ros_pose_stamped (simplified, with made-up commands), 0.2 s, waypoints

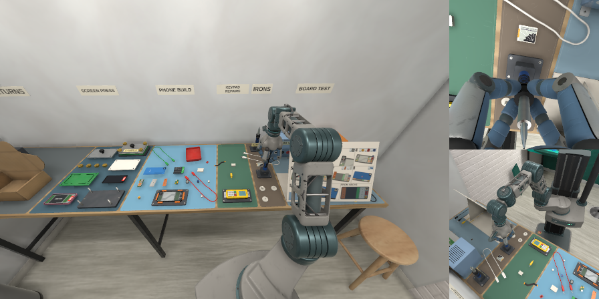R 515 -289 947, 0 0 -100, -80 -60 0, 20, tips 0 -19 156, 19 0 156, 0 20 156, -20 0 156. Camera 21 134 1499, 73 -26 -63, -33 -94 0
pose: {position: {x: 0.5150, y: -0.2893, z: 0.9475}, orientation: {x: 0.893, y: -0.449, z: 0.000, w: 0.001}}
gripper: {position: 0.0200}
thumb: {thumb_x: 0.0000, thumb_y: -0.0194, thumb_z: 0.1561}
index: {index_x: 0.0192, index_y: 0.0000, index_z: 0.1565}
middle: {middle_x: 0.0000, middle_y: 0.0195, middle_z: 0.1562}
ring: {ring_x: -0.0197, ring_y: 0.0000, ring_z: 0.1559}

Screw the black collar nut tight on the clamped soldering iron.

pose: {position: {x: 0.5144, y: -0.2880, z: 0.9485}, orientation: {x: 0.758, y: -0.652, z: 0.000, w: 0.001}}
gripper: {position: 0.0052}
thumb: {thumb_x: 0.0000, thumb_y: 0.0013, thumb_z: 0.1442}
index: {index_x: -0.0138, index_y: 0.0000, index_z: 0.1335}
middle: {middle_x: 0.0000, middle_y: -0.0133, middle_z: 0.1343}
ring: {ring_x: 0.0122, ring_y: 0.0000, ring_z: 0.1339}
